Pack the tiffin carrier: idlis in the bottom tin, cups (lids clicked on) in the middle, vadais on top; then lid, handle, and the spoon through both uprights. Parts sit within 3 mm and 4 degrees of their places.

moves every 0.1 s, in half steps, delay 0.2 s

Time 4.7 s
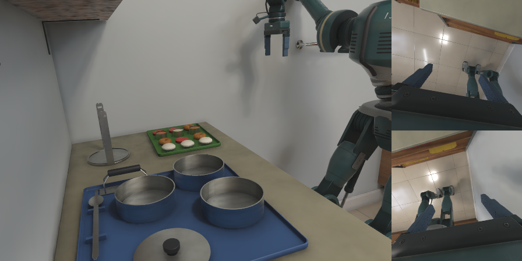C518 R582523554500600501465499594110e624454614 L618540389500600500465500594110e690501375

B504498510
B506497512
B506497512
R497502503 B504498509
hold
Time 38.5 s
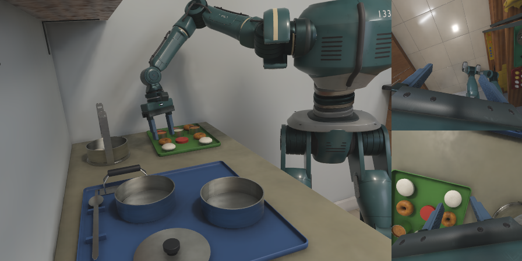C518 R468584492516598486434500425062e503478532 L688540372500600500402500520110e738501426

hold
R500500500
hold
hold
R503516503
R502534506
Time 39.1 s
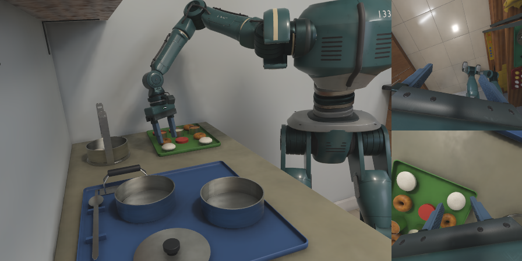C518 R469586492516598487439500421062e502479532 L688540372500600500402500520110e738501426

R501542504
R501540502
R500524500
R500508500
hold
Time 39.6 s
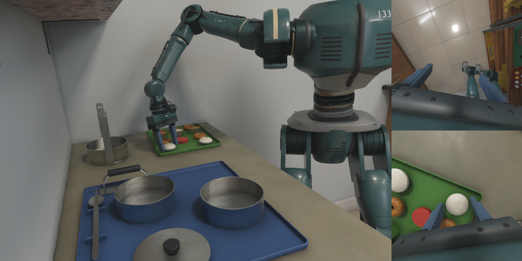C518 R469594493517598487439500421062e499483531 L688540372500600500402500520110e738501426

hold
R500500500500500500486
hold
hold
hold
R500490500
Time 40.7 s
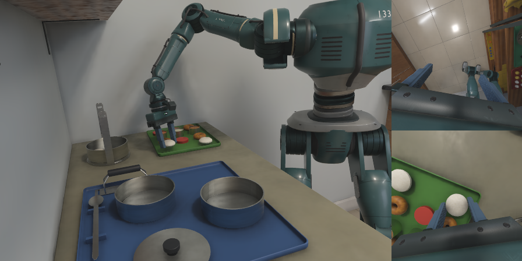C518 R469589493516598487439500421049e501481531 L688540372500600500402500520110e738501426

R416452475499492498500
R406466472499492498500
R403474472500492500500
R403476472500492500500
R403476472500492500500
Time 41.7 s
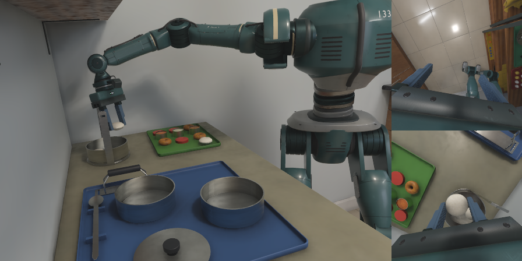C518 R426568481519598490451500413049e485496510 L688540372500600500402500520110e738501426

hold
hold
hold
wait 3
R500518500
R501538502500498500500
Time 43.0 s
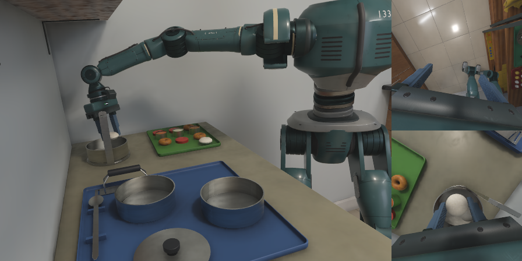C518 R422579481519598490452500412049e481502502 L688540372500600500402500520110e738501426

R500540500
R501518502
hold
hold
hold
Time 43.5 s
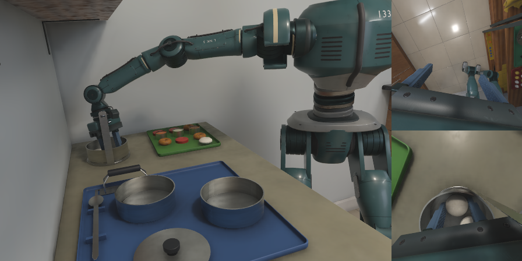C518 R422593481519598490452500412049e480509495 L688540372500600500402500520110e738501426

hold
R499502498500500500508
hold
R500500500
hold
R500490500
R500476500
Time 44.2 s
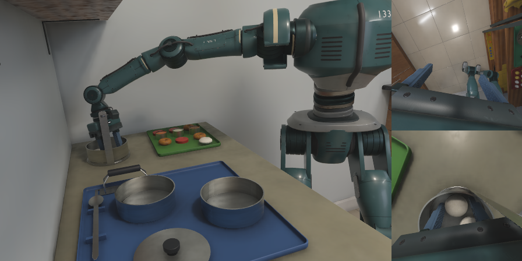C518 R422593481519598490452501412057e480509495 L688540372500600500402500520110e738501426

R500450500
R501420502
R503404500
R503398500500502500500
R508414506501510502505
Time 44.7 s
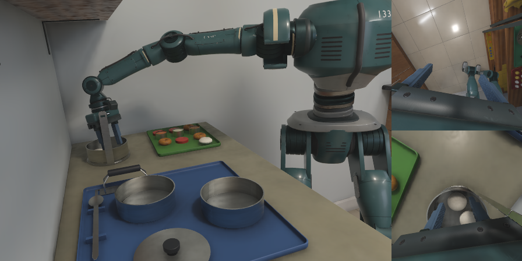C518 R422583481519598490452500412057e481504501 L688540372500600500402500520110e738501426

R522442520504522505500
R545474535506534510500
R567500551509542513500
R582516554510548512500
R593522544512550511500e562426555
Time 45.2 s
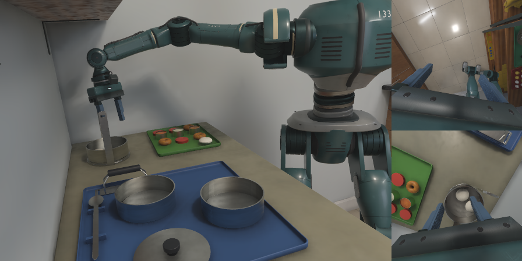C518 R427564485512599491440500420062e488491516 L688540372500600500402500520110e738501426

R598524535513550510500
R602524531515550508500
R603524525516550507500
R605526521517552504500
R604524517517550504500
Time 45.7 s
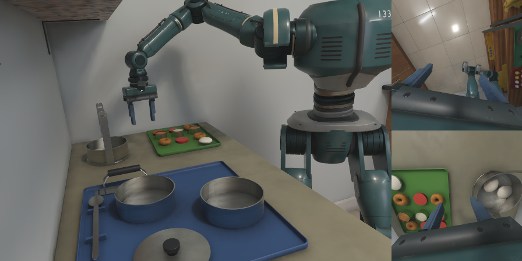C518 R451569496499600501411499454062e503472529 L688540372500600500402500520110e738501426

R605524516518550503500
R606524517518552500500
R608526516517552499500
R604528514517550499500
R601532514517550496500
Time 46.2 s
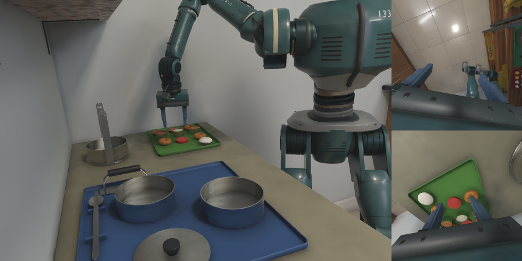C518 R479576500500598518400500498062e507458520 L688540372500600500402500520110e738501426

R584534513515542496500
R555534509510530497500
R528526505506520498500
hold
R503502500
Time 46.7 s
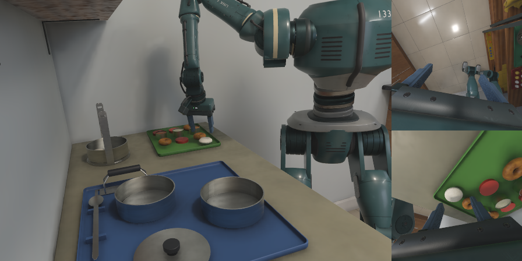C518 R502584504511595529407500536062e500460511 L688540372500600500402500520110e738501426

hold
hold
hold
R500516503
R500534506
R500542506
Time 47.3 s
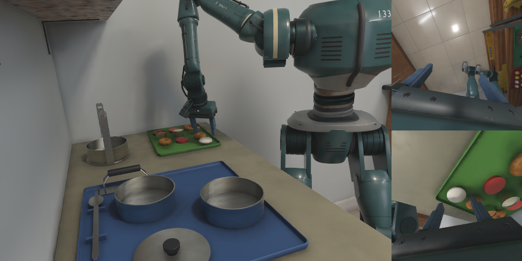C518 R503585504513595530408500540062e498462511 L688540372500600500402500520110e738501426

R500538503
R500524500
hold
hold
hold
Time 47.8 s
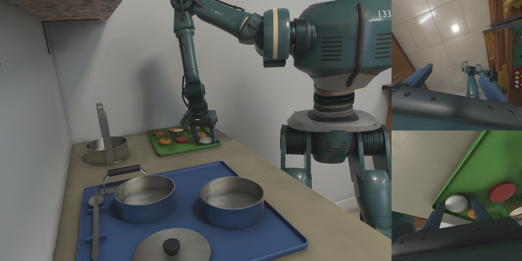C518 R503594504513595529409500540062e492470509 L688540372500600500402500520110e738501426

R500500500500500500486
hold
hold
hold
R500490500500500500497e506494508
R500474500e518478511
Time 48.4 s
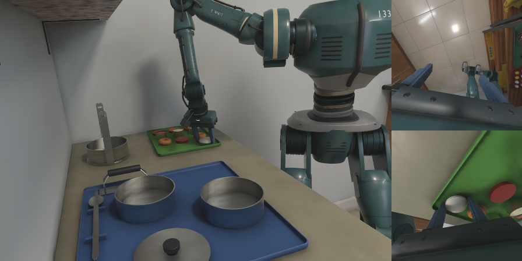C518 R503594505513595529409500540050e492470509 L688540372500600500402500520110e738501426

R492456499500498500500e529462512
R473444496
R447442493500496500500
R421448491500494500500
R406456488500494500500
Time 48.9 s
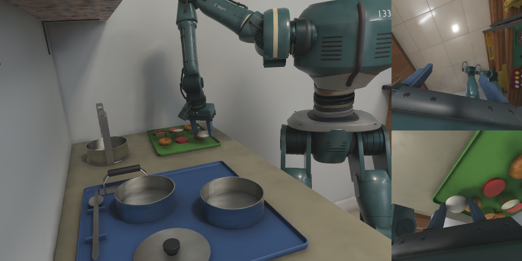C518 R501586504513595530408500539048e498462511 L688540372500600500402500520110e738501426

R399460486500494500500
R397464487500494500500
R397468487500494500500
R396470489500494500500
R395474487500494500500
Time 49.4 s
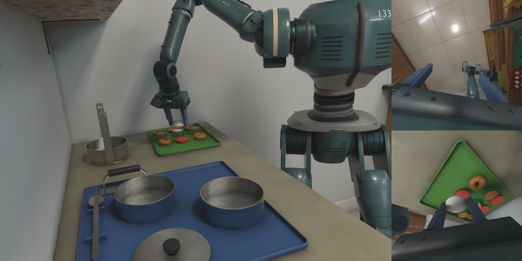C518 R477574502511595531406500534048e501460515 L688540372500600500402500520110e738501426

R395478487501494502500
R395482487501494502500
R393486488501494502500
R390494488501494502500
R390498488501494502500
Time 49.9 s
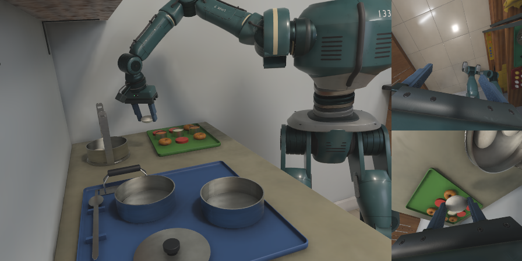C518 R449567499510594531404500529048e494470513 L688540372500600500402500520110e738501426

R393500488501494502500
R410500490500494503500
R435502495
R462502498501498502500
hold
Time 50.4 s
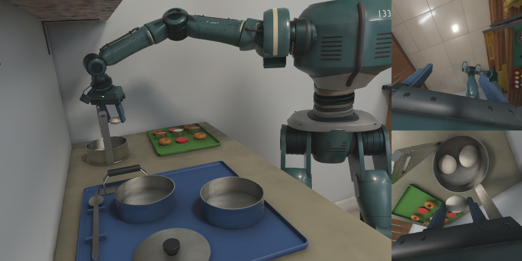C518 R421566495509595531403501525048e483489503 L688540372500600500402500520110e738501426

R496500501
hold
hold
hold
hold
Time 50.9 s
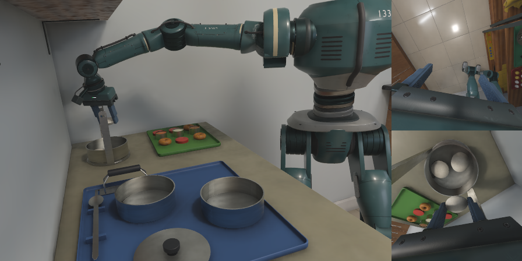C518 R416566495508594532403500524048e481495500 L688540372500600500402500520110e738501426

hold
R494518500
R492538499
R494566500
R498580501
R500586500
R500580500
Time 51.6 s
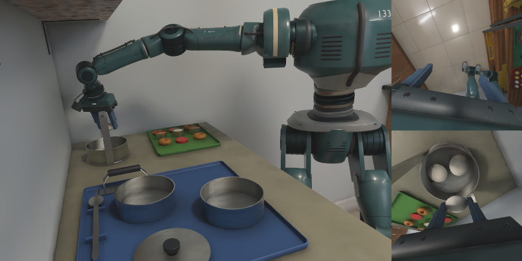C518 R415574495508594532403500524048e480501497 L688540372500600500402500520110e738501426

R500560500
R500538500
R498518501
hold
hold
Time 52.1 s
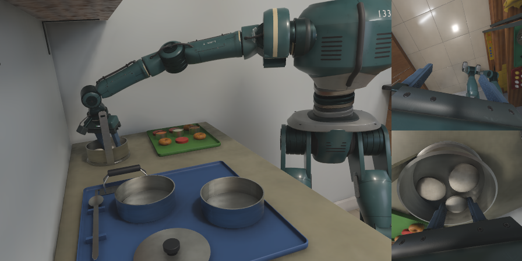C518 R415592495508594532403500524048e480514492 L688540372500600500402500520110e738501426

hold
hold
R500500500
hold
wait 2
R500502500500500500509
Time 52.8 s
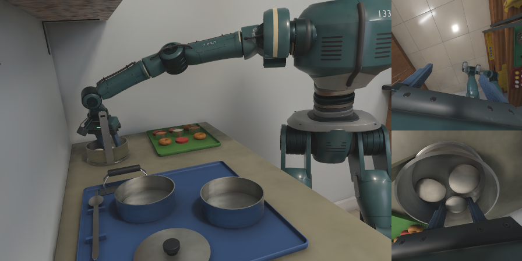C518 R415592495508595532403500524048e480514492 L688540372500600500402500520110e738501426

hold
hold
hold
R500492500
R499476498
R499452498
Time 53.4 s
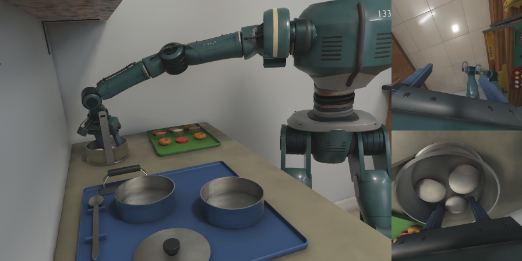C518 R415592495508595532403500524057e480514492 L688540372500600500402500520110e738501426

R500422500
R500402500500498500500
R502396499
R509410492497490500470
R527438477494476500500
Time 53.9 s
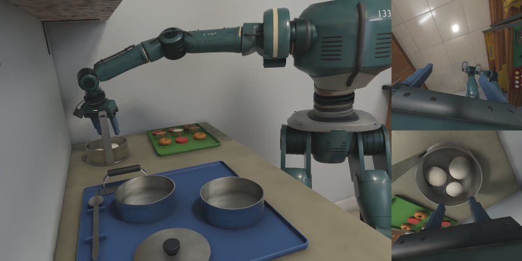C518 R415574495507594532403500523057e480502497 L688540372500600500402500520110e738501426

R552468459493462501500
R571496442492452499500
R578512428489448496500
R574520417489446496500
R569522408489444496500
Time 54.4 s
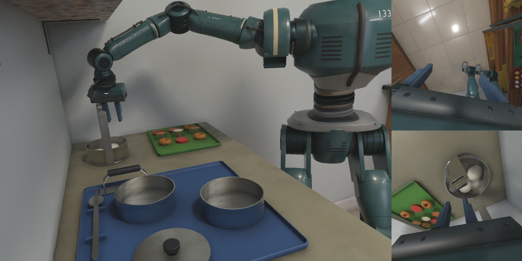C518 R427564485498596528400499493027e486482506 L688540372500600500402500520110e738501426

R563522404489446493500
R559520400489446493500
R555520398489446493500
R555520398491446492500
R552520398492446491500
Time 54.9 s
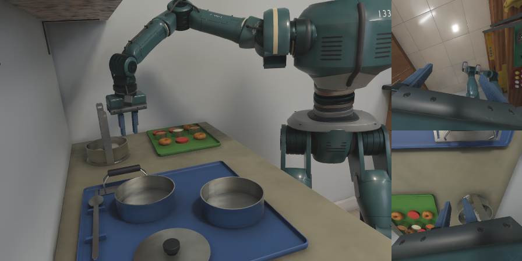C518 R444569461490598515416500446027e487480508 L688540372500600500402500520110e738501426

R552520398492444491500
R555520398494444490500
R555522401494446490500
R552528403495448488500
R545532417497454490500
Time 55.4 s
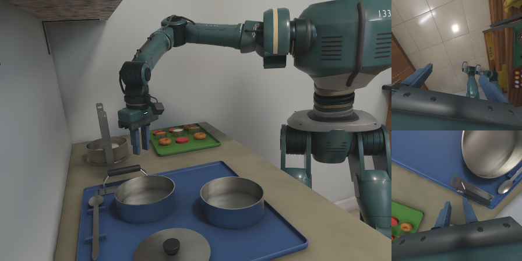C518 R458573433494600504453501411027e482493501 L688540372500600500402500520110e738501426

R533532443496464493500
R518526469497478497500
R508514488499490498500
hold
hold
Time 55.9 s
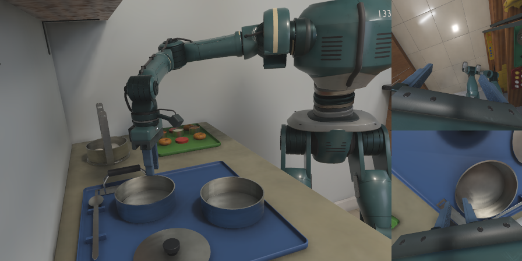C518 R467581417500600500484500401027e480511490 L688540372500600500402500520110e738501426

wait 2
R500510500
R500522500
R500534503
R500540503
R501536502
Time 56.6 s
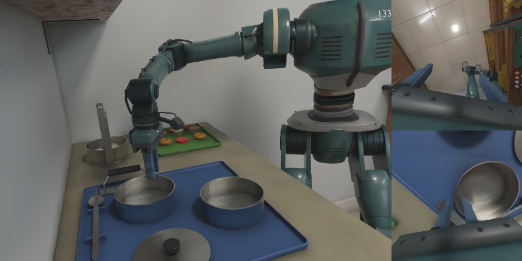C518 R467583417500600500485500401027e480512490 L688540372500600500402500520110e738501426

R501526502
R501514502
hold
hold
hold
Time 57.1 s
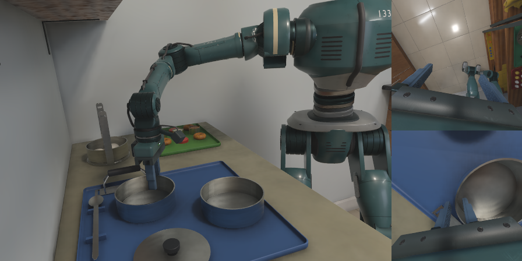C518 R467591418500600500485500401027e480515489 L688540372500600500402500520110e738501426

hold
R500500500500500500472
hold
hold
hold
hold
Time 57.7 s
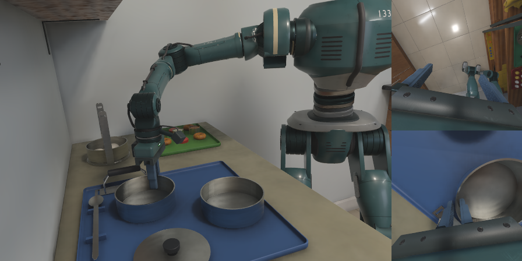C518 R467591418500600500485500401010e480515489 L688540372500600500402500520110e738501426

R500500500
R500490500
R500474500
R498446501500508500500
R499416508500520500500
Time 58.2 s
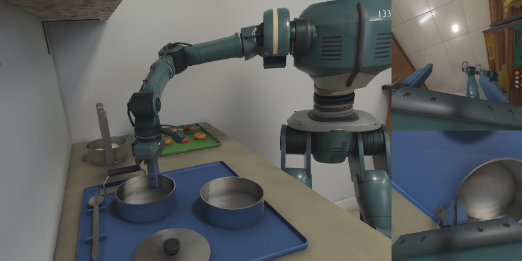C518 R467590418500600500485500401003e480514489 L688540372500600500402500520110e738501426

R499402527500528500500
R499404548500530500500
R497424571497530500500
R498448591497530500500e531388571
R497470605500532500500
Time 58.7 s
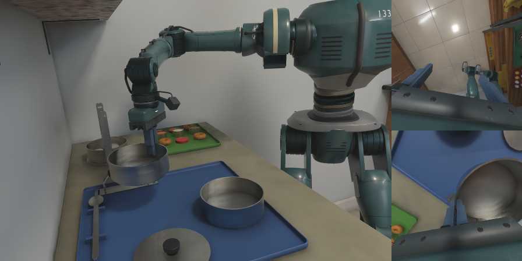C518 R467568425500600500465500406003e480501496 L688540372500600500402500520110e738501426

R498486609500532500500
R497496610500530500500
R497498610500530500500
R495498612500530500500
R492498611500530500500
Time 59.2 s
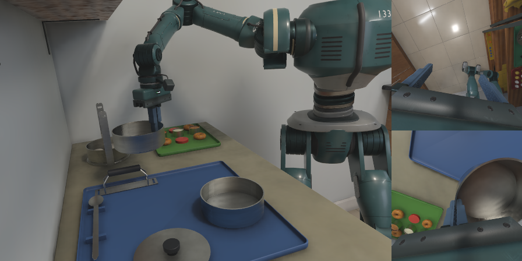C518 R467563453500600500440500420003e491476514 L688540372500600500402500520110e738501426

R488498610500530500500
R483498609501530502500
R474498609501530502500
R465498604501530502500
R458512593500530500500
